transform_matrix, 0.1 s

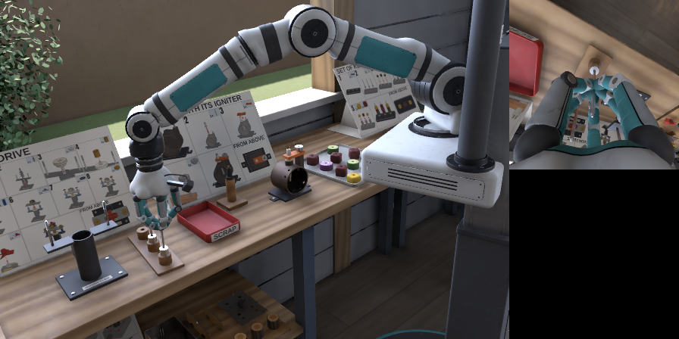R 536 509 114, 0 0 -100, 68 73 0, 0, tips 0 -9 142, 8 -2 142, 4 5 142, -4 5 141, -8 -2 142. Base. Camera -269 1125 665, 58 -71 -40, -79 -61 -7
matrix: -0.730 0.683 -0.001 0.536 0.683 0.730 0.002 0.509 0.002 0.001 -1.000 0.114; gripper: 0.000; thumb: 0.000 -0.009 0.142; index: 0.008 -0.002 0.142; middle: 0.004 0.005 0.142; ring: -0.004 0.005 0.141; little: -0.008 -0.002 0.142
base: 0.000 0.000 0.000

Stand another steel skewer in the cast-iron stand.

matrix: -0.730 0.683 -0.001 0.536 0.683 0.730 0.002 0.508 0.002 0.001 -1.000 0.138; gripper: 0.014; thumb: 0.000 0.009 0.129; index: -0.018 0.006 0.120; middle: -0.011 -0.015 0.121; ring: 0.011 -0.015 0.120; little: 0.017 0.006 0.121
